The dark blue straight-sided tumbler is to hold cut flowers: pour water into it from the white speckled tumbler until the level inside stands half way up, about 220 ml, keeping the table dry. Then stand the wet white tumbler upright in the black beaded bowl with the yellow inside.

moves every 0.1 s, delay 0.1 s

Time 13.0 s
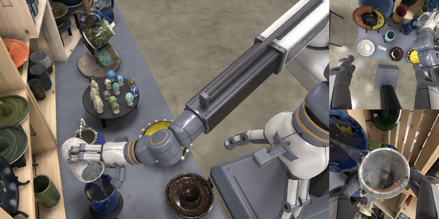C551 R446668346412546514452415480070t500456645i512543646m488544646e519635355 L537608303476597499457491590126t500575645i512426647m488426647e571560316

R502497499504500503500
R502496499503500503500
R502495499503500503500
R503495499504500504500
R504495498504500504500
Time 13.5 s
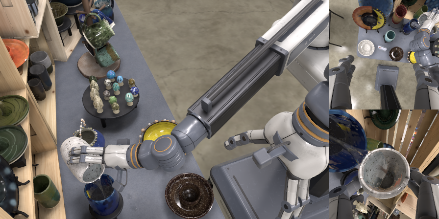C551 R447667345410540517457414474070t500456645i512543646m488544646e520638352 L537608303476597499457491590126t500575645i512426647m488426647e571560316

R505494497
R504494497
R503495499495500496500
R501496501489500490500
R499496503486500488500
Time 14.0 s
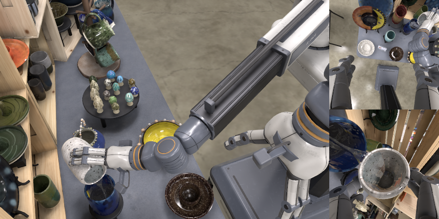C551 R448666344412546514452415479070t500456645i512543646m488544646e520634353 L537608303476597499457491590126t500575645i512426647m488426647e571560316

R499497503485500488500
R499498504485500487500
R499497503486500487500
R500498503486500488500
R500498501485500488500
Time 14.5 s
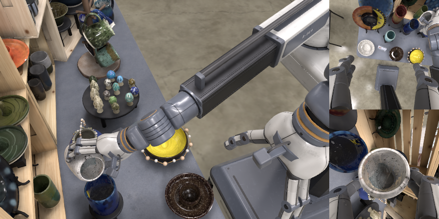C551 R448667345426567498433426501070t500456645i512543646m488544646e513623362 L537608303476597499457491590126t500575645i512426647m488426647e571560316

R500498502485500488500
R499498503486500488500
R497497506488500489500
R494496509489500490500
R493497509490500492500
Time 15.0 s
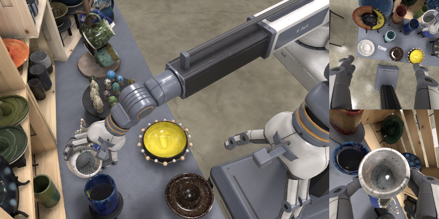C551 R446667347442579480419445518070t500456645i512543646m488544646e503617373 L537608303476597499457491590126t500575645i512426647m488426647e571560316

R494499508492500494500
R497499506495500496500
R499499503
R500498502499500500500
hold
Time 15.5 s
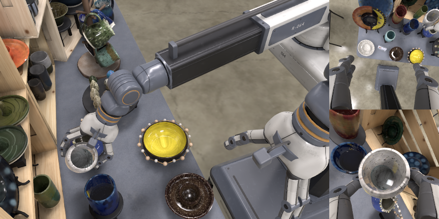C551 R444668349447580473415452522070t500456645i512543646m488544646e498617378 L537608303476597499457491590126t500575645i512426647m488426647e571560316

R501497501500500500500
hold
hold
hold
hold
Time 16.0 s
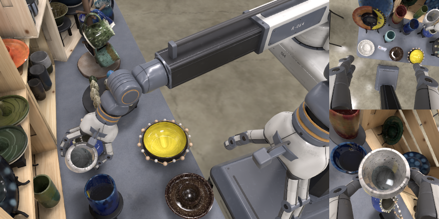C551 R444668349447581473415452522070t500456645i512543646m488544646e498617378 L537608303476597499457491590126t500575645i512426647m488426647e571560316

R504495505498500499500
R508494510496500497500
R515496517493500494500
R522499522491500492500
R529501527489500490500
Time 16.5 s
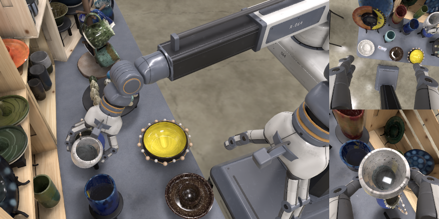C551 R450667355454582465412462527070t500456645i512543646m488544646e501616388 L537608303476597499457491590126t500575645i512426647m488426647e571560316

R535503529487500489500
R539506531486500488500
R540507531487500489500
R541508531489500490500
R542509531490500491500
